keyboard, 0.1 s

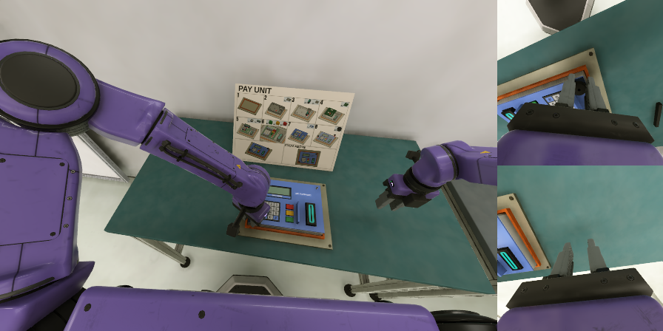R 415 519 236, 0 100 0, 99 0 -15, 30. L 6 569 210, 0 100 0, -77 0 64, 22. Base. Camera 635, 0 81 59, 100 0 0

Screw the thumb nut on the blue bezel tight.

L> w3 e12 x22
